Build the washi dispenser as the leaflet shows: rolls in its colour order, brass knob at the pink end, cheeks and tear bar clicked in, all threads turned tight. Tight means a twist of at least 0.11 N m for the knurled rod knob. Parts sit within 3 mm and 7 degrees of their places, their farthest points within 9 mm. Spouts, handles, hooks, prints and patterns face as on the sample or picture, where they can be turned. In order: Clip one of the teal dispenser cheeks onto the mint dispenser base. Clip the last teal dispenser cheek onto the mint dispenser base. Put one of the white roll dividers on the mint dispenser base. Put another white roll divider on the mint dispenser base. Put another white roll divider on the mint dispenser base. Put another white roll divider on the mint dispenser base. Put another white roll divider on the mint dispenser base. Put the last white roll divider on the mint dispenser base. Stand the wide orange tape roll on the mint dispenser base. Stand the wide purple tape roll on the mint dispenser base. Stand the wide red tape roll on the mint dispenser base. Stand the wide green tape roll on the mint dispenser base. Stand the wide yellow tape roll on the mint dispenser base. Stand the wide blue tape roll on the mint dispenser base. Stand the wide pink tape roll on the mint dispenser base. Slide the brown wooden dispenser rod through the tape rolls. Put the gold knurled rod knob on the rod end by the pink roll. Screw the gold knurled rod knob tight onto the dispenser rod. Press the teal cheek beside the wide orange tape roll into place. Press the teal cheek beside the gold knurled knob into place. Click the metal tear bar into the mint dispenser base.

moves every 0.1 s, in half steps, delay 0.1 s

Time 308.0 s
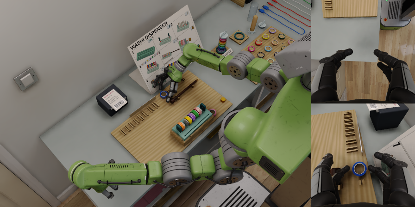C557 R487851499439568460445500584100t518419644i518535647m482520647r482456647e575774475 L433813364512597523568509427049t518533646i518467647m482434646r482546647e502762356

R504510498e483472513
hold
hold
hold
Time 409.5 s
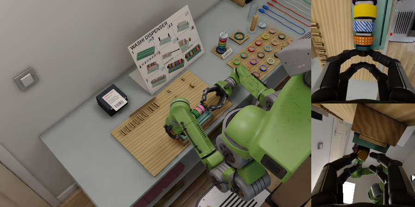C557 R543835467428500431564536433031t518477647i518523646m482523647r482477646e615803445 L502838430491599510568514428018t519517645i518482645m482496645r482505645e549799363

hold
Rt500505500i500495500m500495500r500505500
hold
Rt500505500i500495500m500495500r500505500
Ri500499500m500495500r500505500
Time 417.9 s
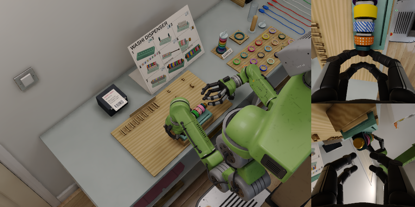C557 R542828470413510452541464416031t519477647i518523646m482523647r482477647e622801430 L501838431491599510568514428018t519517645i518482645m482496645r482505645e549799363

Rt500473500i500482494 Li501544471
Ri500482493 Li501544471
Ri500483491 Li501544471
Ri500484490 Li501544471
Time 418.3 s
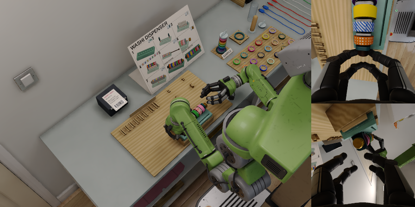C557 R542828470413510452541464416040t519452647i518507642m482523647r482477647e622801430 L502838430491599510568514428018t519517645i518482645m482496645r482505645e549799363

Ri500485490 Li501544471
Ri500489491 Li501544471
Ri500493492 Li501544471
Li501544471
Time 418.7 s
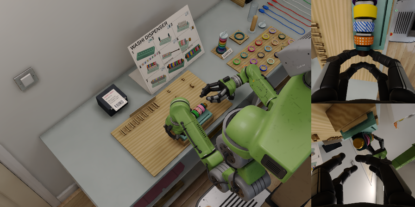C557 R542828470413510452541464416024t519450647i518489630m482523647r482477647e622801430 L502838430491599510568514428018t519517645i518482645m482496645r482505645e549799363

Li501544471
Li501544471
Li501544471
R500498496 Li501544471
R493498486 Li501544471
R484498475 Li501544471
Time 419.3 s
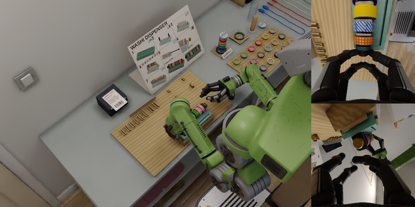C557 R542828470413510452541464416021t519450647i518486625m482523647r482477647e622801430 L502838430491599510568514428018t519517645i518482645m482496645r482505645e549799363

R480498469 Li501544471
R482500471 Li502544471
R493512478 Li502544471
R499526490 Li502544471
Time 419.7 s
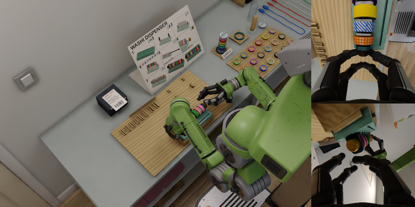C557 R538828465413510452542464416021t519449647i518486625m482523647r482477647e623802427 L502838430491599510568514428018t519517645i518482645m482496645r482505645e549799363

R489528511 Li502544471
R472528528i500499499 Li502544471
R462532537i500497498 Li502544471
R460532537 Lt499469483i502544471
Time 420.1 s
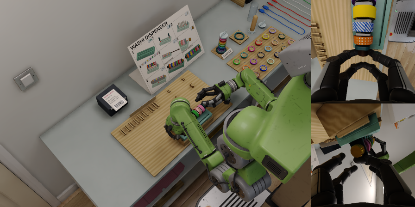C557 R536831467413510452542465416023t519449647i518489626m482523647r482477647e621802430 L502838430490599511568514428018t519517645i518482645m482496645r482505645e549798363

R466514528i500496498 Li502544470
R481492513i500496497 Li502544471
R507474487 Li502544471
R532470466 Li502544471
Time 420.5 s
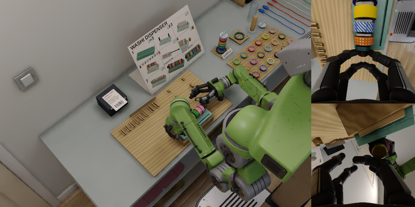C557 R529834473413510452542464417021t519449647i518486625m482523647r482477647e617802438 L501838431491599510568514428018t518517645i518482645m482496645r482505645e549799363

R545472451 Li502544471
R543476453 Li501544471
R528500468 Li501544471
R511522487 Li501544471
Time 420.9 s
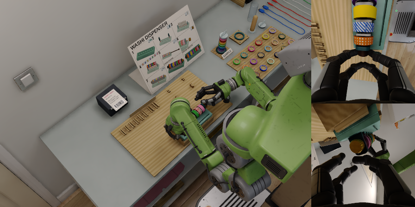C557 R537828465413511453541464416021t519449647i518486624m482523647r482477647e623802427 L502838430491599511568514428018t518517645i518482645m482496645r482505645e549799363

R487528511 Li501544471
R470526530i500499500 Li501544471
R460534537 Li501544470
R455536539i500494498e468496558 Le500504500
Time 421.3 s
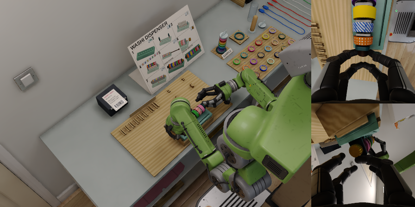C557 R536831467412510453541465416027t519449647i518493626m482523647r482477647e622802430 L502838430491599511568514428019t518517645i518482645m482496645r482505645e549798363

R464516529
R475496514
R501480488
R530470466
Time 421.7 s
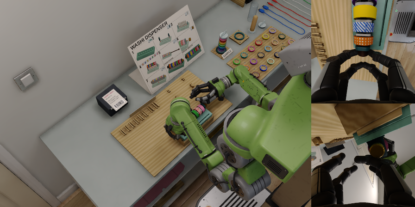C557 R530834473413511452542463417023t519449647i518489625m482523647r482477647e617801438 L502838431491599510568514428018t518517645i518482645m482496645r482505645e549799363

R547472451
R545478453
R528500468
R509520487
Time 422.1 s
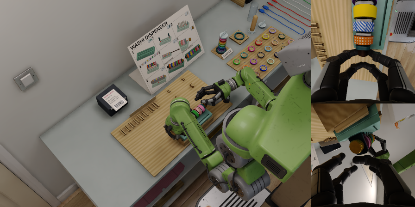C557 R537828465413511453541464416022t519449647i518487624m482523647r482477647e623801427 L502838430491599511568514428018t518517645i518482645m482496645r482505645e549799363

R487528511 L498502500498500500500
R470526530
R461534539
R455536539i500494498
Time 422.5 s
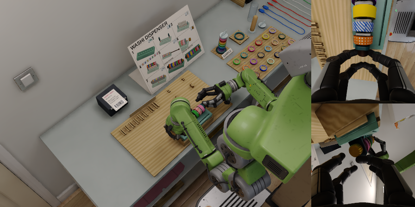C557 R536831467412510453541465416028t519449647i518494627m482523647r482477647e622801430 L502838430490599510568514428018t518517645i518482645m482496645r482505645e548799363

R462516529
R477496516 L496502500
R500482504504498506500
R524476498509494513500
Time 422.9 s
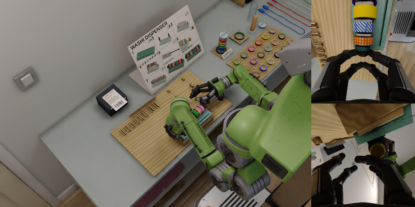C557 R530834473413511452542463417024t519449647i518489626m482523647r482477647e617802438 L502838431491599510568513428018t518517645i518482645m482496645r482505645e548799363

R542478491518486523500
R545482487522480531500
R541488485528476534500
R537494481530474534500
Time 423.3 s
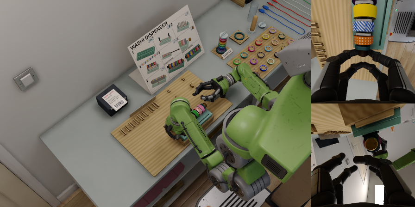C557 R536829472416504446553479418023t519449647i518488625m482523647r482477647e618802439 L502838430490599510568514428018t518517645i518482645m482496645r482505645e549799363

R527498482530474530500
R519500485524480522500
R511502489515488513500
hold
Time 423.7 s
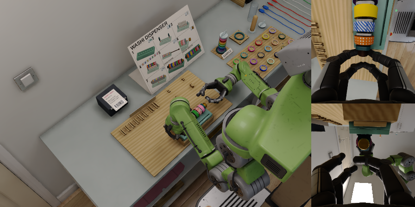C557 R542828469426500433567507426022t519449647i518488625m482523647r482477647e616801444 L501838430491599510568514428018t518517645i518482645m482496645r482505645e548799363

hold
hold
Rt500511500i500503506m500502500r500498500
Rt500526500i500515511
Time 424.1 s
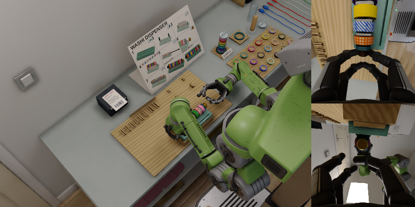C557 R543829468427500432568511428022t519449647i518488625m482523647r482477647e616801444 L502838430490599510568514428018t518517645i518482645m482496645r482505645e549799363

Ri500515511m500501500
Ri500516509
Ri500517508
Ri500518507
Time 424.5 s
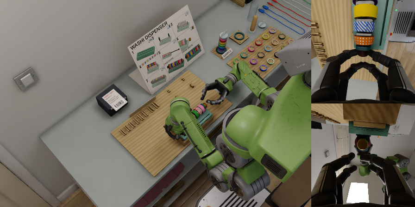C557 R543829468427500431568511428013t519474647i518503637m482524647r482475647e616801444 L502838430490599510568514428018t518517645i518482645m482496645r482505645e549799363

Ri500515506
Ri500511505
Ri500506503
hold
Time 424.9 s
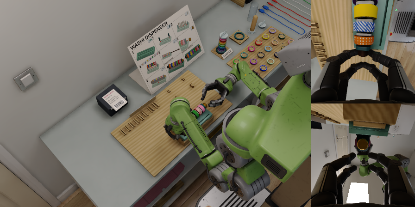C557 R543829468427500431568511428031t519475647i518522646m482524647r482475647e616801444 L502838430490599510568514428018t518517645i518482645m482496645r482505645e549799363

Ri500501500
hold
Rt500501500i500499500r500501500
R500504498t500505498i500493498m500494498r500506498
R498510498t500502500i500499500m500498500r500502500
R498516496
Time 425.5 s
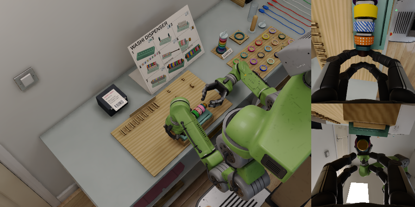C557 R543829468427500431568511428027t519478646i518521646m482522646r482478646e616801444 L502838430490599510568514428018t518517645i518482645m482496645r482505645e549799363

R498520496
R498520498t500499500
R498516498
R498512498
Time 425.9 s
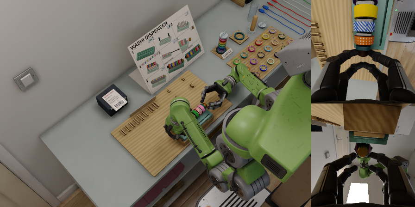C557 R542833468427500431568511428030t519477647i518523647m482523647r482477647e615801446 L502838430490599510568514428018t518517645i518482645m482496645r482505645e549799363

R500508498
hold
Lt501470483i499544469
Li499544469
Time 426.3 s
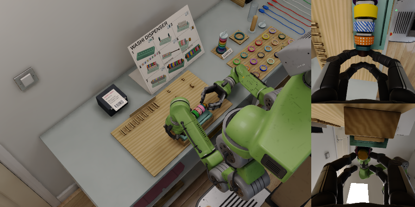C557 R542835468427500431568511428030t519477647i518523647m482523647r482477647e615802447 L502838430490599510568514428018t518517645i518482645m482496645r482505645e549799363

Li499544470
Li499544470
Li499544470
Rt500503500i500497500m500497500r500503500 Li499544470
Rt500505500i500495500m500495500r500505500
R500500498t500505500i500495500m500495500r500505500
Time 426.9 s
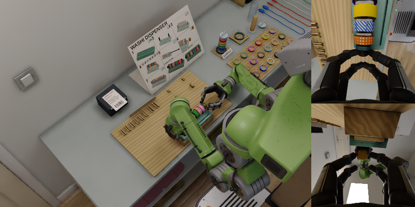C557 R542835468427500431568511428029t519477647i518522647m482522647r482478647e615802447 L502838430490599510568514428018t519517645i518482645m482496645r482505645e549799363

Rt500505500i500495500m500495500r500505500
Rt500499500i500499500m500495500r500505500
R502500498m500495500r500505500
Rm500495500r500505500
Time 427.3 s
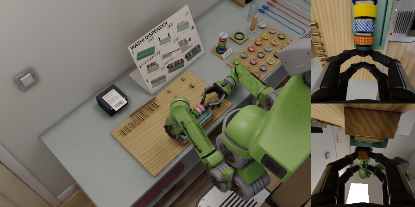C557 R542835468427500431568511428022t519481647i518519647m482516647r482484647e615802447 L502838430490599510568514428018t519517645i518482645m482496645r482505645e549799363

Rm500495500r500505500
Rm500495500r500505500
Rm500495500r500505500
Rm500495500r500505500
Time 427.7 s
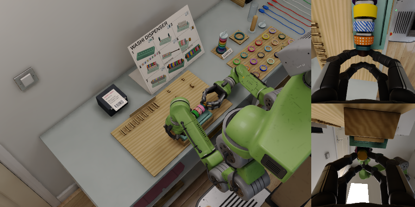C557 R542835468427500431568511428024t519479647i518519647m482510647r482490647e615802447 L502838430490599510568514428018t519517645i518482645m482496645r482505645e549799363

R500498498t500504499i500494498m500495498r500505498
Rt500512495i500483493m500486492r500514492
Rt500519492i500474488m500476485r500524485
R500498498498500498500t500521491i500472486m500475484r500526484
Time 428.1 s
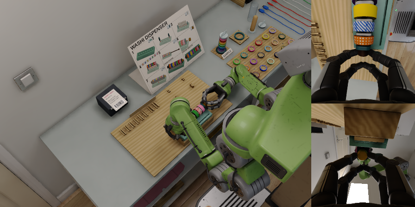C557 R542835468427500431568511428020t519481646i518517646m482506646r482494646e615802447 L502838430490599510568514428018t519517645i518482645m482496645r482505645e549799363

R500498498494500494500m500475485
R500500500489500489500
R498500502483500483500
R498498502479500479500
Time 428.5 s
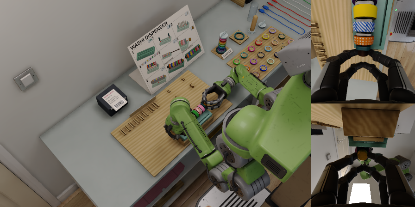C557 R542835468427500431568505427018t518482646i518516646m482505645r482495645e615801447 L502838430491599510568514428018t519517645i518482645m482496645r482505645e549799363

R498498502476500478500
R498500502476500478500
R498500502476500478500
R498500502476500478500
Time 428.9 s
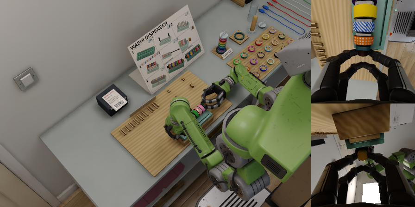C557 R541835469427500432568483428018t518482646i518516646m482505645r482495645e614801448 L502838430491599509568513428018t519516645i518482646m482496645r482505645e548799363

R498500502476498478500 Lt500471485i499546468
R498502502476498478500
R498502502481500479500
R500502500485500483500
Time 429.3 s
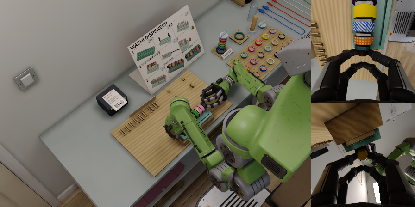C557 R540835469427499431564461433018t517482646i518516646m482505645r482495645e613800450 L502838430491599509568513428018t519515644i518481646m482496645r482505645e548799363

R500502500489500489500 Lt500473486i499547466
hold
hold
hold
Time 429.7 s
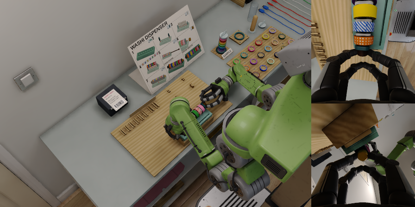C557 R540836470427500431560451437018t517482646i518516646m482505645r482495645e613800450 L502838430491599509568513428018t519515644i518481646m482496645r482505645e548799363

Ri499472487
R502500500498500498500i499472487
R502500500493500492500i498472487
R500500500489500489500i498472486
R500500500487500487500i498472486
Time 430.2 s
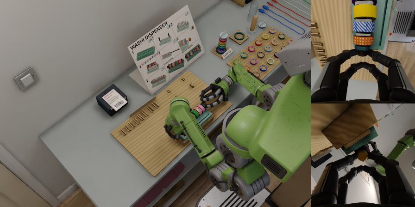C557 R540836470427500431559448438019t517482646i518516646m482505645r482495645e613800451 L502838430491599509568513428018t519515644i518481646m482496645r482505645e548799363

R500500500489500489500i498472486
R500500500493500492500i498472486
Ri498472486
Ri498472486
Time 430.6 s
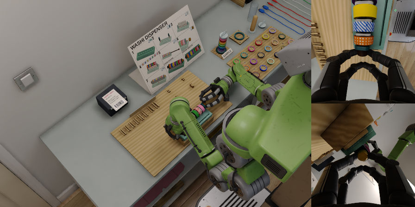C557 R539836470427500431556441441019t517482646i518516646m482505645r482495645e612799451 L502838430491599509568513428018t519515644i518481646m482496645r482505645e548799363

Ri498472486
Ri497472486
Ri497472486
Rt501511496i498484494m500486493r500514493
Rt500501500i500498500m500498500r500502500
Rt500499500i500501500m500501500r500499500
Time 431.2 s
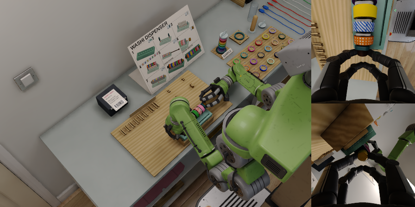C557 R539836470427500431556441441019t517482646i518517646m482505645r482495645e612799451 L502838430491599509568513428018t519515644i518481646m482496645r482505645e548799363

Rt500499500i500501500m500501500r500499500
Rt500499499i500501499m500501499r500499499
Rt500498499i500501499m500502499r500498499
Rt501494500i500505500m500510500r500490500
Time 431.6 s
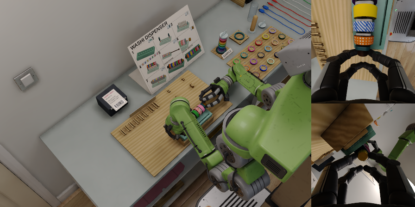C557 R539836470427500431555441442025t517479646i518520647m482507646r482492646e612799451 L502838430491599510568513428018t519516645i518482646m482496645r482505645e548799363

Ri500506500m500514501r500486501
Rt501497500i500504500m500512501r500488501
Rt501498501i500500501m500507501r500493501
Rt501497501i500498500
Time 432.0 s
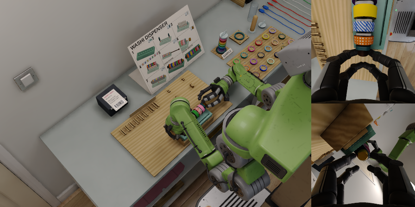C557 R539836470427500431555441442033t518476646i518525646m482519646r482481646e612799451 L502838430490599510568514428019t519517645i518482645m482496645r482505645e549799363

R502500498t501497501i500498500m500502500r500498500
hold
Rt501496501m500501500
R502500498509500507500
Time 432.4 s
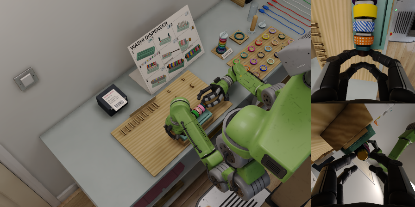C557 R539836470427500431555441442032t518476646i518523646m482523646r482477646e612799451 L502838430490599510568514428019t519517645i518482645m482496645r482505645e549799363

R506498496524500522500
R510496493541500539500t501496501
R509494491554500553500
R509494489558500556500t500502500
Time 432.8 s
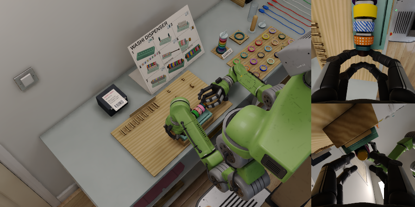C557 R540835470427500431563459434035t519472647i518523646m482523646r482477646e613800450 L502838430490599510568514428019t519517645i518482645m482496645r482505645e549799363

R509496489552500551500t499504499
R507498491538500535500t499505499
R504500494519500519500
hold
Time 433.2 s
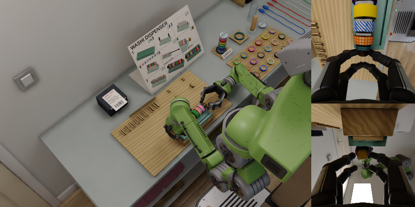C557 R542835468427500431568507428032t519476646i518523646m482523646r482477646e615802447 L502838430490599510568514428019t519517645i518482645m482496645r482505645e549799363

hold
R500500500t500501500i500498500m500498500r500502500
Rt500504500i500495500m500495500r500504500
Rr500504500
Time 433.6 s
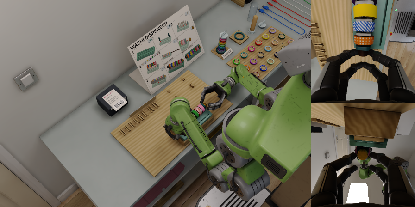C557 R542835468427500431568511428030t518477646i518523646m482523646r482477646e615802447 L502838430490599510568514428019t519517645i518482645m482496645r482505645e549799363

Rt500504500i500495500m500495500r500504500
Rt500499500i500499500m500495500r500504500
Ri500501500m500495500r500504500
Rm500495500r500504500
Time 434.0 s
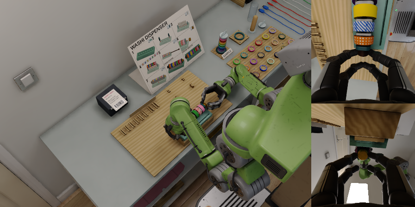C557 R542835468427500431568511428024t518480647i518519647m482517646r482482646e615802447 L502838430490599510568514428019t519517645i518482645m482496645r482505645e549799363

R500500498m500495500r500504500
Rm500495500r500504500
Ri500499500m500495500r500504500
Rm500495500r500505500
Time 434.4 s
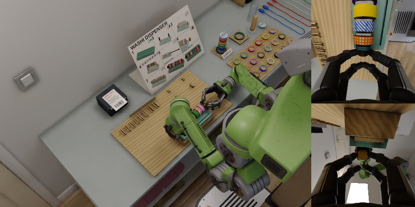C557 R542835468427500431568511428026t518479646i518520647m482511647r482487646e614802447 L502838430490599510568514428019t519517645i518482645m482496645r482505645e549799363

R500498496m500495500r500505500
Rr500505500 Lt499471486i501545466
R500500498500500498500r500505500
R500500500494500494500t500505499i500492498m500493497r500506497 Lt499471485i501545467
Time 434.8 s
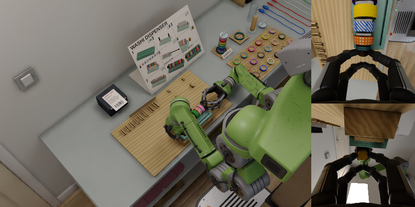C557 R542835468427500431568511428025t518479646i518520647m482506647r482492647e615802447 L502838430490599510568514428019t519517645i518483645m482496645r482505645e549799363

R498498500487500489500t500513496i500481493m500482491r500517491 Lt500469484i501543469
R498498502483500483500t500519492i500472486m500473483r500525484
R498498502481500479500t500519492i500472486m500472482r500527484
R498498502478500477500i500472486m500472482
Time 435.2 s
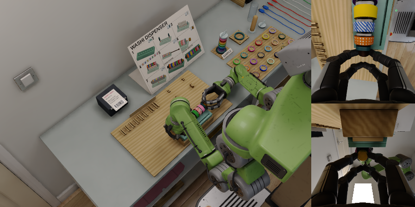C557 R541835468427500431569500427019t518482646i518517646m482504646r482494646e614801447 L502838430491599510568514428019t519518646i518484644m482496645r482505645e548799363

R498500502476500478500t500519492r500527484
R498500504476500478500i500472487
R498500504476500478500
R498500504476500478500
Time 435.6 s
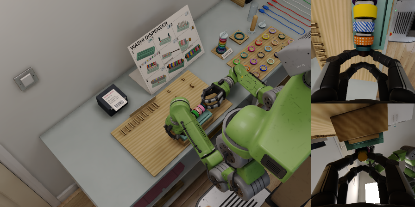C557 R540835469427500431567478429018t517482646i518516646m482504646r482494646e614801449 L502838430491599510568513428018t519518646i518484644m482496645r482505645e548799363

R498500504476500478500
R498500502481500479500
R500500502485500483500
R500498500489500491500 Li501544468
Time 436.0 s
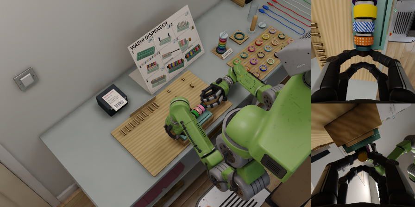C557 R540836470427500431562457434018t517482646i518516646m482504646r482494646e613800450 L502838430491599509568513428018t519517646i518483645m482496645r482505645e548799363

R502498500 Li501545467
Li501545467
R502500500500500498500 Li501545467
Ri499472487 Li501545467
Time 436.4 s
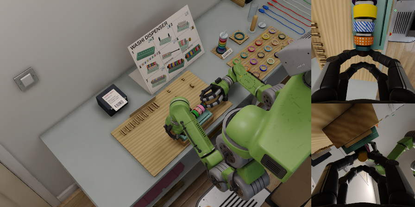C557 R540836470427499431561452436018t517482646i518516646m482504646r482494646e613800450 L502838430491599509568513428018t519517645i518482645m482496645r482505645e548799363

Ri499472487 Li501545467
R502498498498500498500i498472487 Li501545467
R502498500494500494500i498472487 Li501545467
R500500500489500489500i498472487 Li501545467
